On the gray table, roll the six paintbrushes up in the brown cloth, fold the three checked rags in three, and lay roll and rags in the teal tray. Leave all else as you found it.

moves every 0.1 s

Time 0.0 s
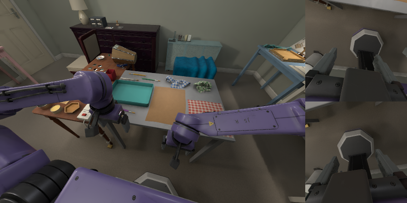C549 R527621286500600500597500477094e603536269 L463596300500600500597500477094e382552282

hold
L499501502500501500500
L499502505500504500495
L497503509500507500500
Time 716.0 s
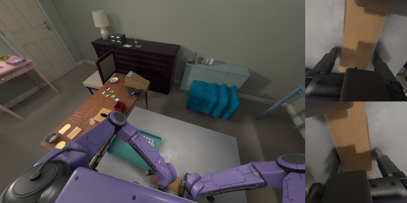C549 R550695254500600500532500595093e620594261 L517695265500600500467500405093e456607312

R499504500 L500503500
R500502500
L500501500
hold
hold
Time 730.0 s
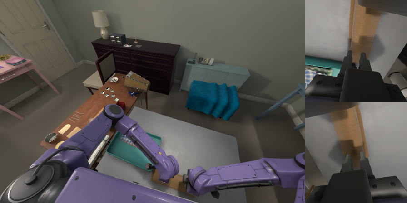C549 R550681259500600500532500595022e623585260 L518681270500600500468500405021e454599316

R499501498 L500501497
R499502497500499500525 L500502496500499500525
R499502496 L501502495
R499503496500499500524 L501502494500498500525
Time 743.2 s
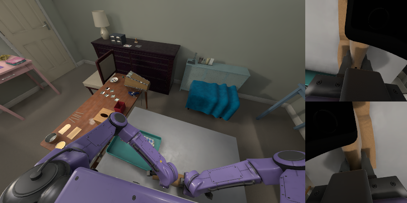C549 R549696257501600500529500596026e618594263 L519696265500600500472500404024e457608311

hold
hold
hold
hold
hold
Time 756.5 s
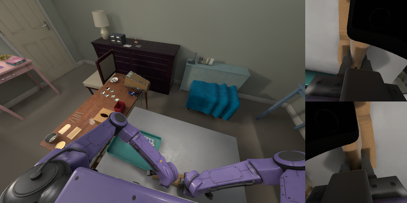C549 R549696257501600500530500595026e618594263 L519695265500600500472500404024e457608311

R499495498 L500495500
R499493498 L500493500
R499492497 L500492500
R499491498 L500492500
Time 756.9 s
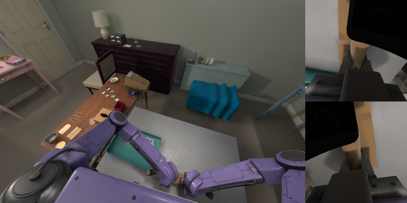C549 R549694257501600500530500595026e619592263 L519694266500600500472500404024e457606312

R499491498 L500491500
R498491497 L500491499
R498491497 L500491499
R499492498 L501492500
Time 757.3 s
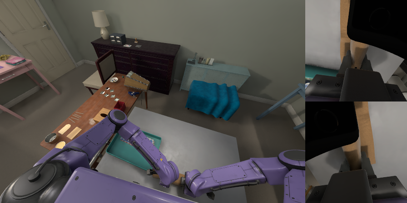C549 R549691257501600500530500595026e619591263 L519690266500600500472500404024e457604313

R499493498 L501493500e499499501
R499494498 L501495500
L500496499
R498497498
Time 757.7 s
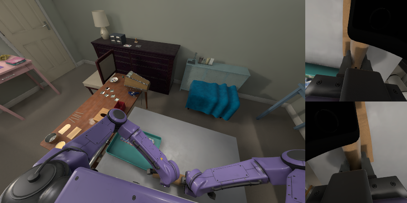C549 R549689257501600500530500595026e620589262 L520688266500600500472500404024e456604313

hold
hold
hold
hold
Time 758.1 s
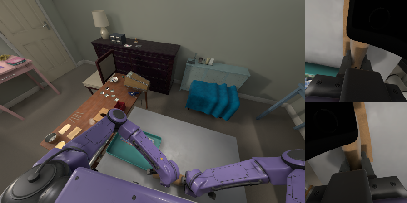C549 R549688257501600500530500595026e620589263 L519688266500600500472500404024e456604313

hold
hold
hold
hold
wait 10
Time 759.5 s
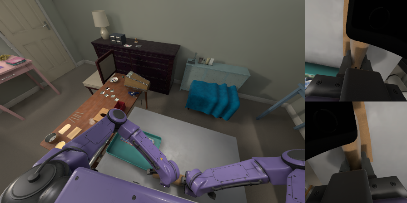C549 R549688257501600500530500595026e620589263 L519688266500600500472500404024e456604313

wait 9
R498497499 L501497501
R499493500 L501494502
R499489502 L501489504
R498485503 L501486506
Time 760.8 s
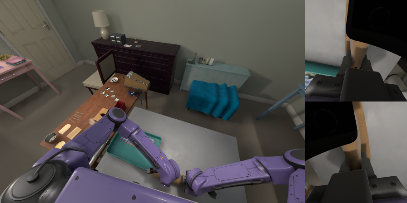C549 R550686258501600500530500595026e620588262 L520686267500600500472500404024e456603314

R498481506 L500482508
R498478508e504486498 L500479510e494487506
R497477511 L499477513e492486507
R496478513 L498478515e491485507
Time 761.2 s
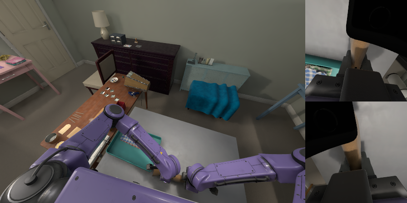C549 R549679262501600500530500595026e622583262 L519679271500600500472500404024e454598316

R495480515 L497480518e490484507
R494480516 L496481519e487484507
R493481517 L495481520500502500500e486485506
R492482517 L494482519e485487505
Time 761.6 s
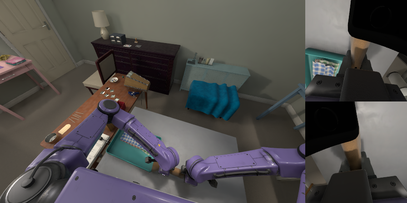C549 R548672268501600500530500595026e621578264 L518672277500600500471500404024e450593318

R489483517500501500500 L492483519
R487485517 L490485519
R484487517 L487487519
R481490516 L484490518
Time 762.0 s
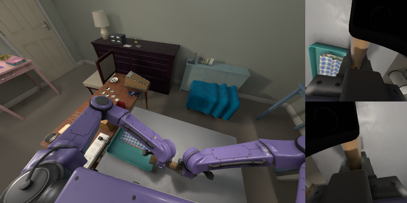C549 R544667274501600500531499595026e618574268 L514667283500600500471500404024e443588320

R479491516499500501500 L482492518
R478492515 L481493517e473492500
R477493514 L480494516e474495498
R477495513 L480495515501502501500e473495498
